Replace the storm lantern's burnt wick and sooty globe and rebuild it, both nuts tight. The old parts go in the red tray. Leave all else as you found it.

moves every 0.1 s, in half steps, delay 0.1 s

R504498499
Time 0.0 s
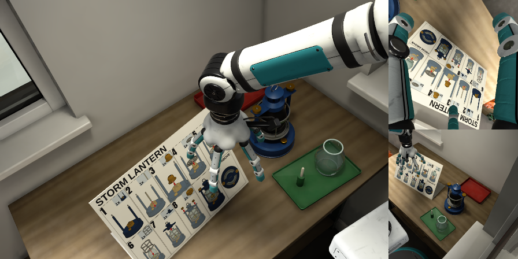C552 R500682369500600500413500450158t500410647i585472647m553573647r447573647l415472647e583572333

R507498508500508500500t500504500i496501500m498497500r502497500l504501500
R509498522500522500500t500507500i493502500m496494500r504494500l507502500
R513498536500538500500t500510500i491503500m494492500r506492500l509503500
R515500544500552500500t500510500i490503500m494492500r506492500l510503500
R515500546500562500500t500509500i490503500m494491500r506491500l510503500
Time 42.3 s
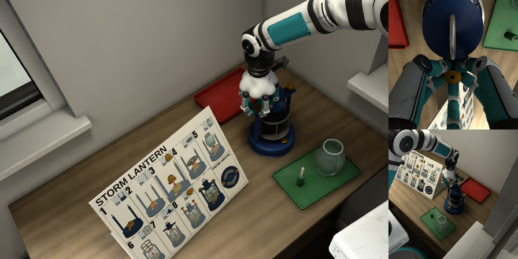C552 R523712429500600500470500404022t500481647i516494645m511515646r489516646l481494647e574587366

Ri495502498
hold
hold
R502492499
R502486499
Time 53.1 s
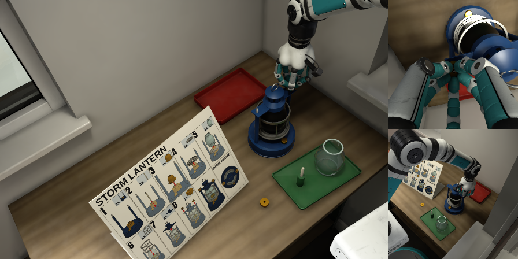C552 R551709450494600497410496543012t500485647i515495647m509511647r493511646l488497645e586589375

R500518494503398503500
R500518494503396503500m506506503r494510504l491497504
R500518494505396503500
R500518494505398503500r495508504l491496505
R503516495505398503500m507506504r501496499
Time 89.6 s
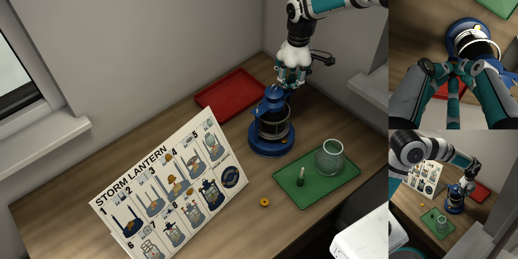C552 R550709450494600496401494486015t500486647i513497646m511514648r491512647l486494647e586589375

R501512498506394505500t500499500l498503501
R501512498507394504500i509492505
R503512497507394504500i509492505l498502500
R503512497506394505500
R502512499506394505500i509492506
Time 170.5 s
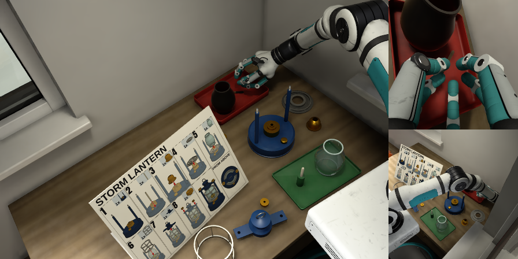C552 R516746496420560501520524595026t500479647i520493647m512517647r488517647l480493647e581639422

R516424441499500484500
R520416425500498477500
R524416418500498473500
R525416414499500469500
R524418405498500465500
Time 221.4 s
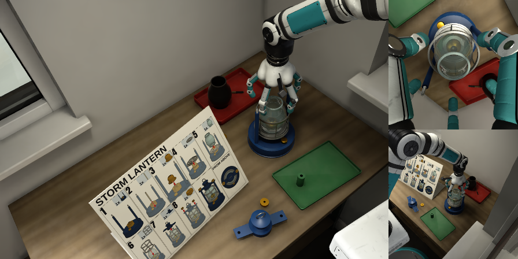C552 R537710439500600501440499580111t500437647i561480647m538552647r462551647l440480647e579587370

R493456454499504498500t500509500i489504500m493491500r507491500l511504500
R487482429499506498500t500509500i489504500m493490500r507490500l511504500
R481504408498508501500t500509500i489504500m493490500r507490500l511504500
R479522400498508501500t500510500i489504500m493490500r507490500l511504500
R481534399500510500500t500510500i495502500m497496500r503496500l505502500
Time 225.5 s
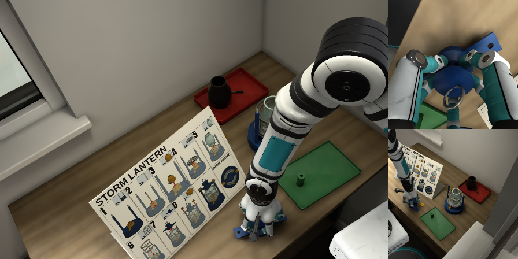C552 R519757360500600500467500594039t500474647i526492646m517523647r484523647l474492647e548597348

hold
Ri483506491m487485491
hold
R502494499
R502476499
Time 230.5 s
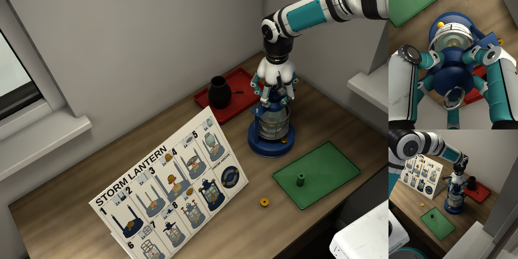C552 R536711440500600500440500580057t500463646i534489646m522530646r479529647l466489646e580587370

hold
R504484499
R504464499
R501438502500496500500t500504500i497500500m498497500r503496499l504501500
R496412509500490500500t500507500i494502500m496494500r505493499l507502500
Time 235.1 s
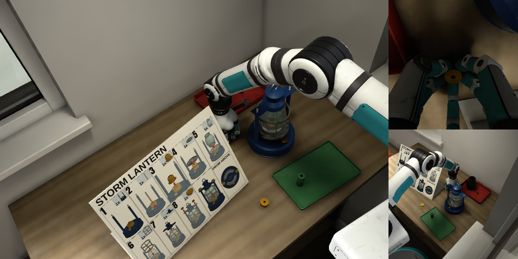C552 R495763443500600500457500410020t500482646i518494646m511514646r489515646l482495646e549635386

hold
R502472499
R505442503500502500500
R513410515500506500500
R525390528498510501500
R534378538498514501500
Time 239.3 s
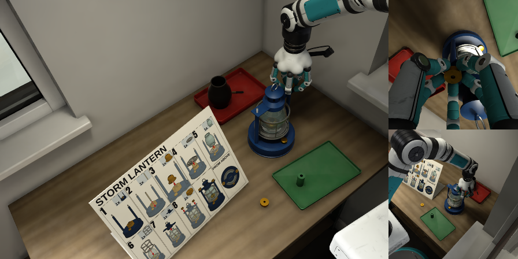C552 R550712450500600500421500439025t500479646i520493646m512516646r488517646l480494646e584589375

R504466499
R502462499499500502500t500503500i498501500m498497500r502498500l502501500
R502480499497500505500t500504500i497501500m497496500r503496500l504502500
R504496501496480507500
R504500501496442507500t500504500i496501500m498497500r503496500l504502500
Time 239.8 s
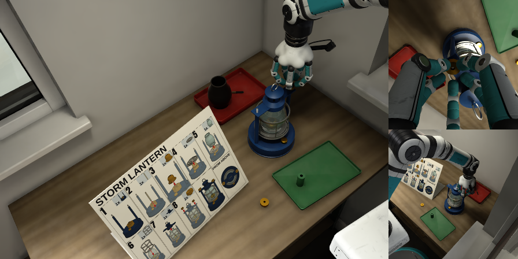C552 R550707450498600499420498439022t500481646i520494646m511515647r488516647l481494646e586587373

R502500499498416509500r502498500l503501500
R502500499502408508500i496501500
R504500499506406505500t500502499i497501499m497496498r503496498l504501498
R502500499506404505500t500500501i500500501m500499500r500499500l501500500
R502504499505422503500t500499500i499500500m499499500r501499500l501500500
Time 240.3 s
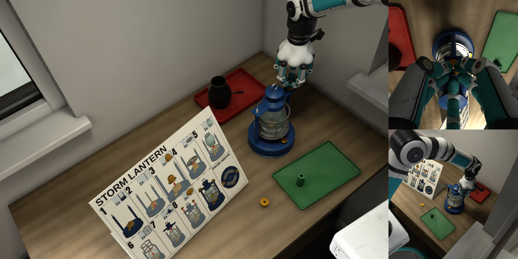C552 R550707450494600496481495402013t500485646i515495646m508512647r491512646l486495646e587588375

R502510499502460501500t500503499i495502498m497496498r503496498l504501498
R501512498500508500500t500501500i499500500m501501500r499501500l499500500
R501512498498562499500
R501514498495596497500t500499501m503504502
R501514498493604496500i500501501m503505503l498499502
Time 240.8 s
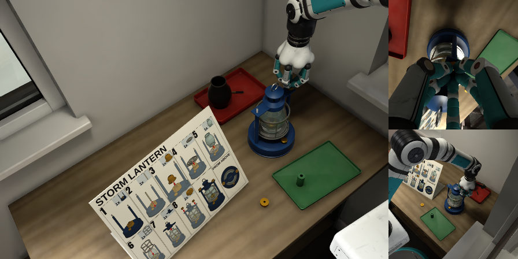C552 R550709450494600496497496400009t500486646i514495646m507509645r492510645l487496645e586588375

R501514496493604496500m503505503r499502502
R501514496493604496500t500498501i500501501m503506503r498502502l497498503
R501514496493606496500m503506503
R501514496493606496500l496497503
R501514496493604496500m503505503r497503502l495497503
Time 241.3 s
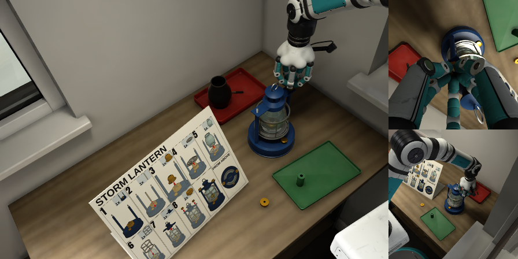C552 R550709451494600497422493438012t500485647i515495647m508511646r492511646l488497645e586589376

R501514496493604496500
R501514496493604496500l494497504
R501514496493604496500i499502499l493496504
R501516496493604496500m501503502r496504503
R501516496493604496500m498498499l492496505
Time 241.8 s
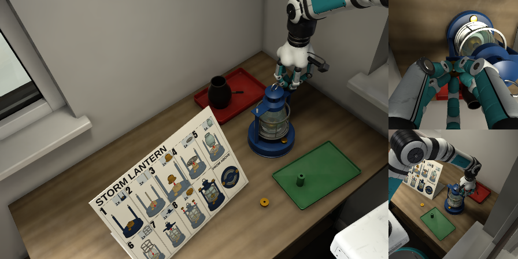C552 R550709450495600497408496538015t500484647i515494648m511515648r493511646l488496645e586588375

R501514496491604496500i498502499m498497498r495505503
R501516496491604496500t500501499m498497498l491496505
R503516495493604496500m499498499r495505504
R503516495493604496500i498501499r494505504
R502514493493604498500i499500500r501499500l489493507
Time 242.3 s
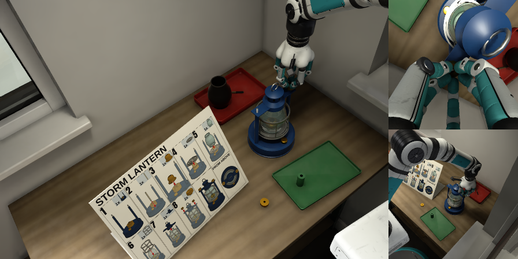C552 R550709451495600496478502598016t500485646i514496647m509513647r489514648l489499644e586589376

R502514493493604498500t500500501r503497498l489491507
R503512495493604496500i500499500l488490508
R501514496493606496500l487489507
R500514494493606498500i501499500l486488508
R500514494493604498500
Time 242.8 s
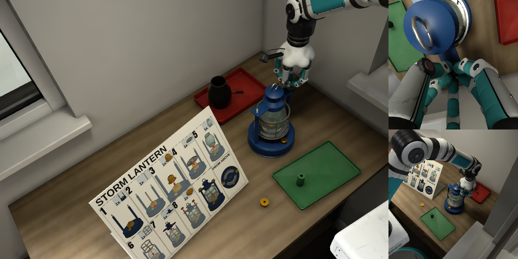C552 R550709451495600496568506573015t500485647i513496646m509512647r490514648l489499645e586589376

R500514494493604496500t500499500l486487508
R498514494493604496500l485486508
R498514494495604497500t500499499
R499514496495604497500l484486507
R499514496494604495500r501499499l484486507
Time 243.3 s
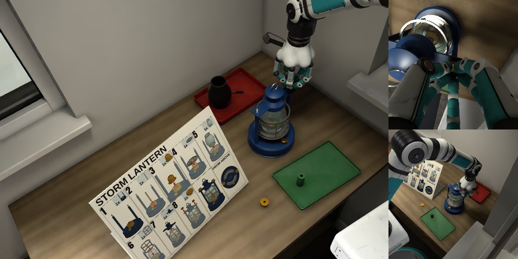C552 R550709450495600496599505486015t500485647i514495647m508513647r491513647l488498646e586589376

R497514497494604495500l483486507
R497514497497578497500
R498514499498536499500t500501501
R498514499m501499499l483487507
Rl483488507
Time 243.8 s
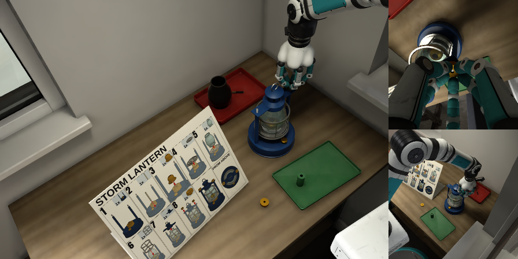C552 R550709450494600496565500424014t500485646i514496646m509512647r492512646l487495646e586589376

Rl483488507
R499506496502476499500l483489507
R499492496505434503500m499501500l482489507
R499486496506406505500l492497503
R499488496506398505500t500499500m499501501l500504500
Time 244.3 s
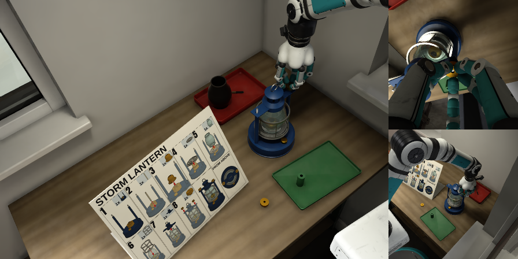C552 R550709450494600496580502441013t500486647i514496646m509512646r491512647l478486651e587588375

R501496496507396504500m500500501l503506499
R501500498507396504500l507507497
R502502499506396505500l508506496
R502502499506396505500l507505496
R504500499506398505500
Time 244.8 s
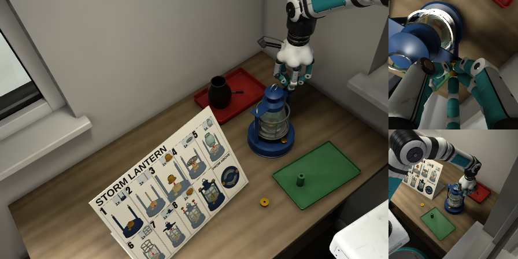C552 R550708450494600496594507533014t500485647i514495647m509512647r491512647l481493649e587588375

R504498499506398505500
R502498499506398505500
R502498499506396505500
R502498499506396505500
R502498499506398505500
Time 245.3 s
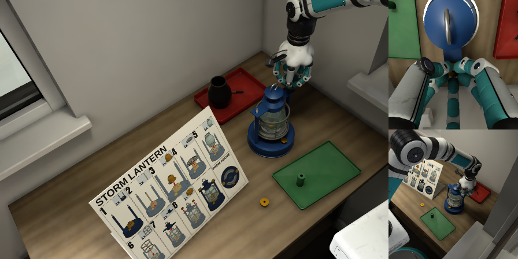C552 R550708450494600495525506597014t500485647i514495647m509512647r491512647l485495647e587588375

R501500498506398505500
R501500498507396504500
R504498499507396504500
R504498499506396505500
R502498499506398505500
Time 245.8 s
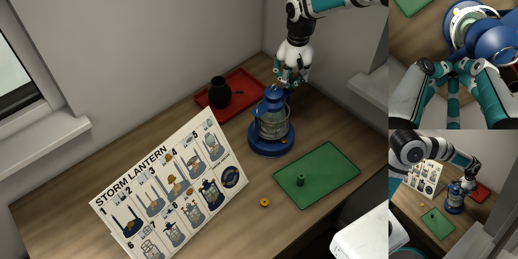C552 R550708450495600496434499575014t500485647i514495647m509512647r491512647l485495647e587588375

R502498499506398505500
R501498498506396505500
R501500498506396505500
R502500499506398505500
R502498499506398505500
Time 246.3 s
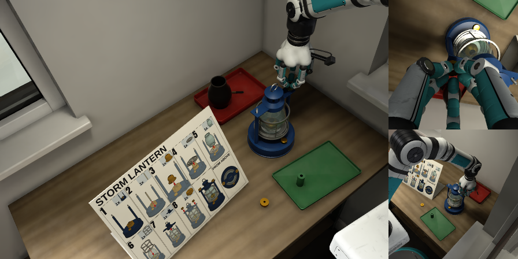C552 R550708450494600495401494487014t500485647i514495647m509512647r491512647l485495647e587588375

R502498499506396505500
R501498498507396504500
R503502497507398504500
R504504499506412505500
R502510499501482502500
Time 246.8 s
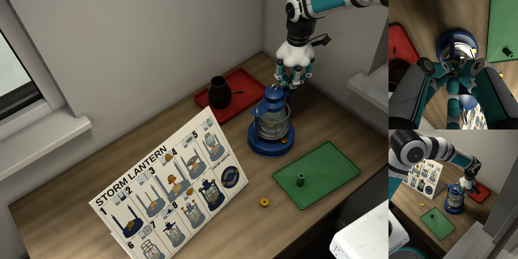C552 R550708450495600496455494411014t500485647i514495647m509512647r491512647l485495647e586588375

R502514499498560499500
R501514498494598495500
R501514498493606496500
R501512498493606496500r500499500
R501512498493604496500
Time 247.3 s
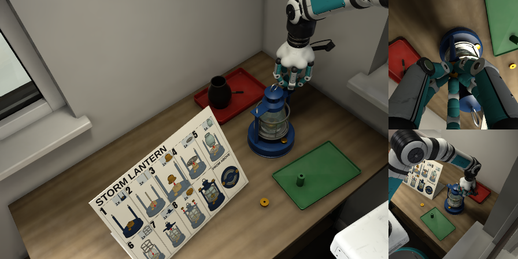C552 R550709450494600496422493438014t500486646i514495646m509512647r491513647l485496646e586589376

R501512498493604496500
R501512498493606496500l500499501
R501512498494606495500i500501500
R501512496494606495500i500502500m499500499r498499500
R501512496493606496500t500499501
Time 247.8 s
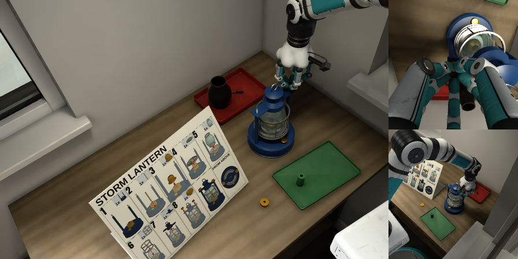C552 R550709450495600496405496530013t500485646i515494647m509512647r493513646l486496646e586589376

R503512495493604496500
R503512495493604496500r497499501
R501512496493606496500i499501500l499499501
R501512496493606496500r496499501
R501512496493606498500m500500501r496499501
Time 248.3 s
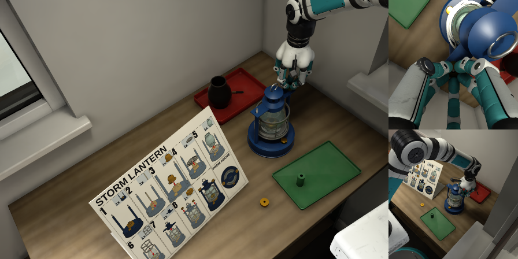C552 R550709450495600496471502596013t500485647i515495647m509512646r493512646l486495646e586589376

R501512496493606498500i499501500
R501512496493604496500
R501514496493604496500r497500502
R501514496493606496500r497500502
R501514496493606496500t500501499i499501499m501500500l500501500
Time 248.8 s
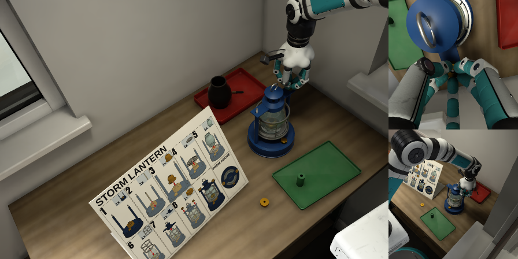C552 R550709450495600496563506578014t500484647i514496647m508512647r491511646l485494647e586589376

R501514496493606496500i500501499
R501514496494606495500r498501502l501502500
R501512496494604495500i500501500
R501512496495604497500m501500500l501502499
R501514496493606498500m501500500l501502499
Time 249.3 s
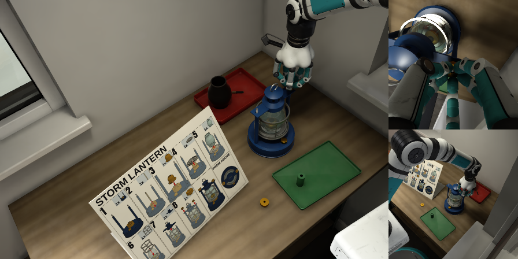C552 R550709450495600496599505491013t500485646i514495646m509512647r491511647l485495648e586589376

R501514496493606496500
R499514496494586495500i501501501r498501501
R499512496498544499500l501500499
Ri501500501
hold
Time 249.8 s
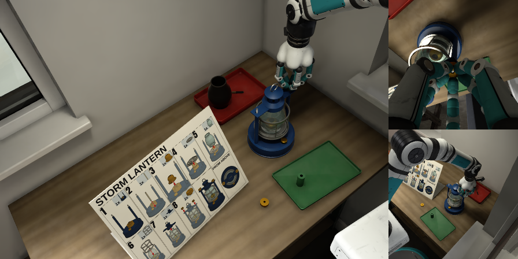C552 R550709450495600496565501424014t500486646i513496646m509513647r491512647l485496647e586589376

R501512496500502500500l501499500
Ri502499502r499501501
hold
R501508496500482500500i502499502
R499496496501440502500m500499500r499500501
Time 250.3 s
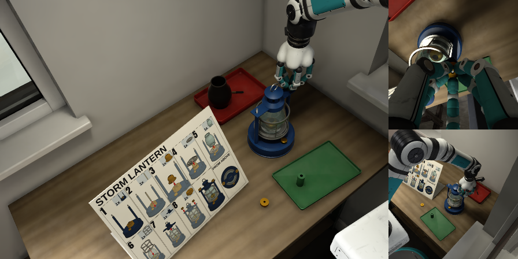C552 R550709450495600497566501424014t500485646i513496646m509512647r490512647l485495647e586589376

R499486496504408505500r500501501
R501486498506398507500i502498502r501500500
R503492497506398505500i500499500r502499499
R502500499506398505500i499500499
R502504499506396505500
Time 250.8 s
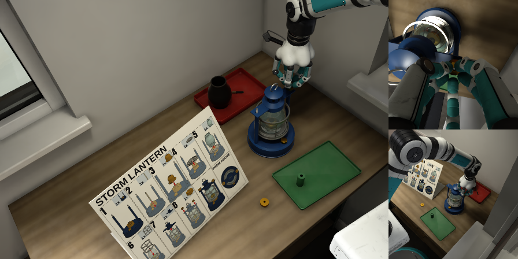C552 R550708450495600496600505500014t500485646i515495648m509512647r491512647l486495647e587588375

R504502499506396505500
R501500498506398505500
R501498498506398505500
R502498499506396505500
R502498499506396505500
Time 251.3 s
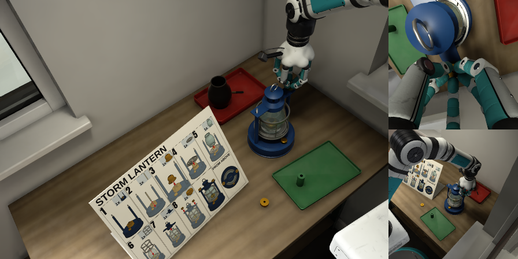C552 R550708450495600496555507583013t500485646i514495647m509512647r491512647l486495647e586588375

R502500499506398505500
R502500499506398505500
R504498499506396505500
R504498499506396505500
R501498498506396505500
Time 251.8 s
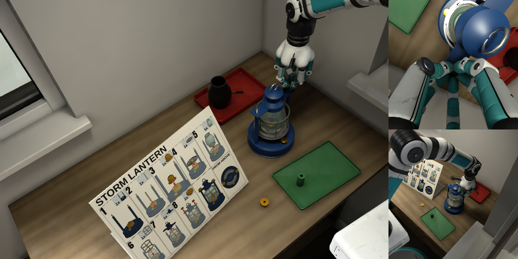C552 R550708450495600496462502592013t500485646i514495647m509512647r491512647l486495647e586588375

R501498498506398505500
R502498499506398505500
R502500499506396505500
R502500499506396505500
R501498498506398505500
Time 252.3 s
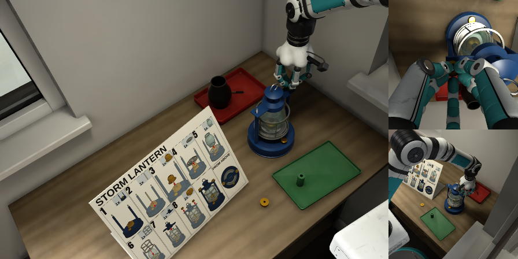C552 R550708450495600495402496520013t500485646i514495647m509512647r491512647l486495647e586588375

R501498498506398505500
R502498499506396505500
R504498499508396506500
R504498499506398507500
R502500499506398505500
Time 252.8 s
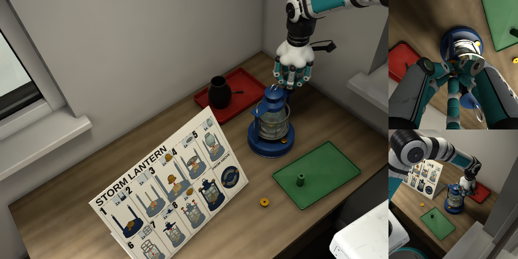C552 R550708450494600496429493430013t500485646i514495647m509512647r491512647l486495647e587588375

R502504499506402505500
R501510498502466501500
R501516498499548498500
R501518498494594495500
R501516498493604496500
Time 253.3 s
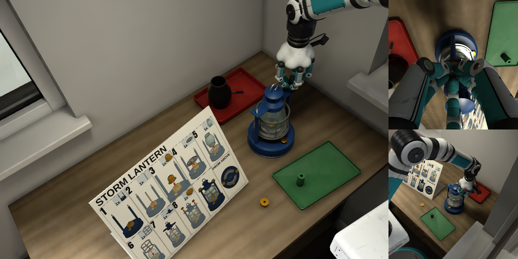C552 R550709450494600497447494415013t500486646i511496644m510512647r491512647l486496647e586588375

R501514498493606496500i505500503m499501500
R501514496493606496500t500499501m498501500
R501514496493606496500i506500504
R501514496493606496500i507500504m497501500r499500500
R501514496493606496500m498500499l499498501
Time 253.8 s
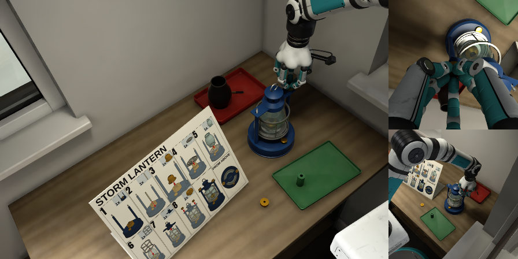C552 R550709450494600496400494497014t500485647i511495645m509512647r492512647l486497646e586589376

R501514496493606496500i508500504
R500514494493606496500i509500504
R500514494493606496500i509501505r498501500l498497502
R500514494493606496500i510501505
R500514494493606496500
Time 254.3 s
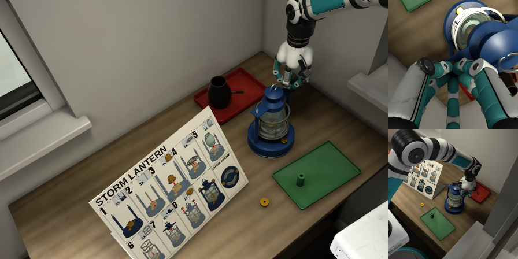C552 R550709450495600496441500581014t500485647i512495645m508513646r491512646l487496646e586589376

R501514496493606496500i511501505m500498500
R499514496494606495500r501500500l498497502
R499514496494606495500i512500505
R499514496495606497500t500500499i513500505
R501514496493606496500
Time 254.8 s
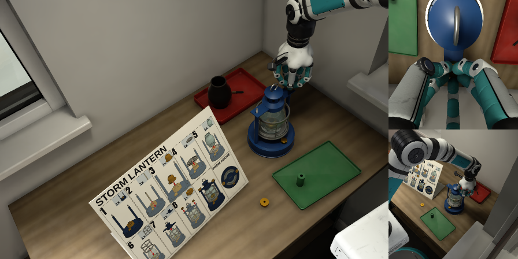C552 R550709450495600496534505594014t500485647i511495645m508512647r491512646l486496646e586589376

R501514496493606496500i514501506
R501514496493606496500i514501506
R501514496493606496500i515501506
R501516498493606496500i516501506m501498499l501502499
R501516498493606496500r500499500
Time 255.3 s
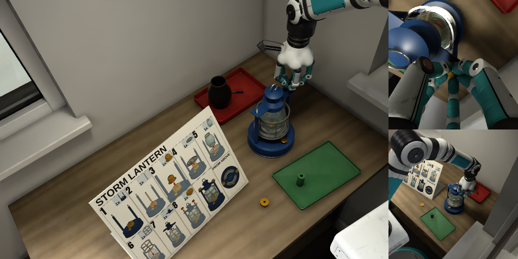C552 R550709450494600496597507524014t500484646i511495645m508512647r491513646l485493648e586589376

R501516496493606496500i517501507m501498500
R501516496492606494500i518501507
R501516498490606495500i518501507r500498500
R503516497493594496500i519501507
R503516497496554499500
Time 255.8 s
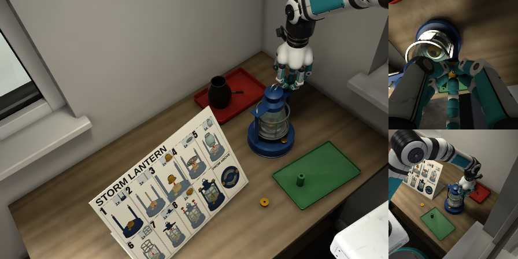C552 R550709450495600496575501434015t500485646i512496645m509513647r491513647l485495647e586589376

R503516495498518501500i519501508
Ri519501508m499497499
Ri520501508
Rm499496499
R505510496498478501500i520500507
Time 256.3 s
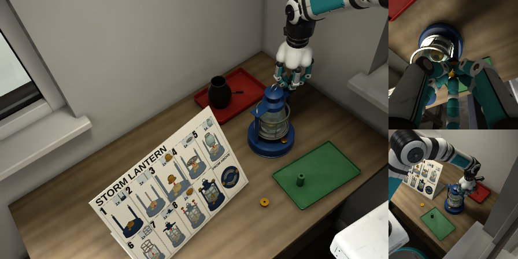C552 R549709450495600497565501424015t500485646i513496646m510514647r491512647l485495647e586589375

R505498496501438502500i521499508m499495498
R504488499504408505500m498496498
R504490499504398505500i508498503r500501500
R504494499506398505500i488499496m499500500
R503500497506398505500i484500494m500502501
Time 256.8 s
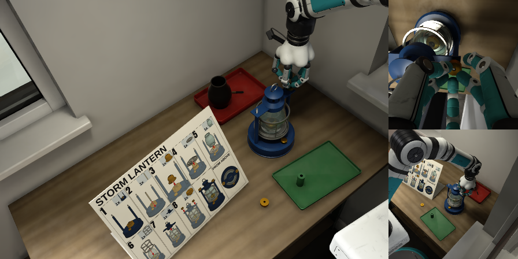C552 R550708450495600495598504483012t500485646i530495653m508510646r491512647l485495647e586588375

R501502498506396505500i487500495
R502502499506396505500i493500497
R502500499506396505500
R502498499506396505500
R502498499506398505500
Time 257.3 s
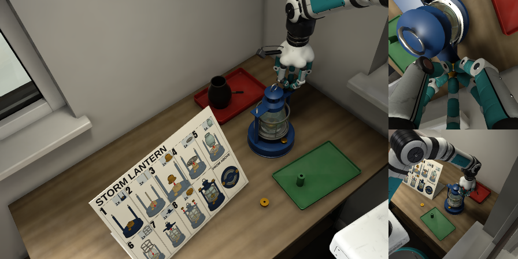C552 R550708450495600496569507572014t500485646i515495647m508511647r491512647l485495647e586588375

R502498499506398505500
R504500499506396505500
R504500499506396505500
R501498498506398505500
R501498498506398505500
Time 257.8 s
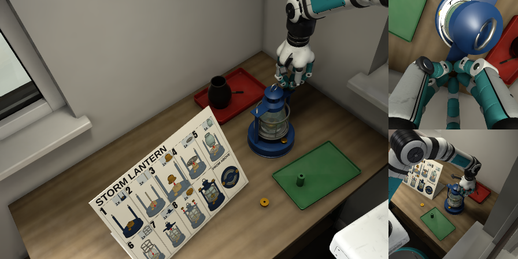C552 R550708450495600496479503598014t500485646i514495647m508511647r491512647l485495647e586588375

R502498499506396505500
R502498499506396505500
R502498499506398505500
R502500499506398505500
R502500499506396505500
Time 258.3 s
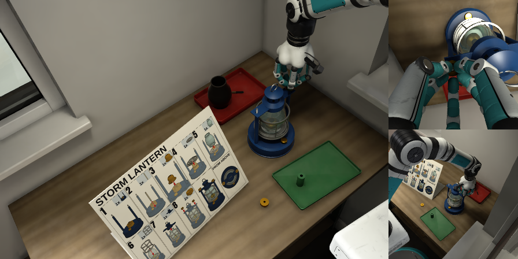C552 R550708450494600496407496537014t500485646i514495647m508511647r491512647l485495647e587588375

R501498498506396505500
R501498498506398505500
R503498497506398505500
R504498499507396504500
R502500499507396504500
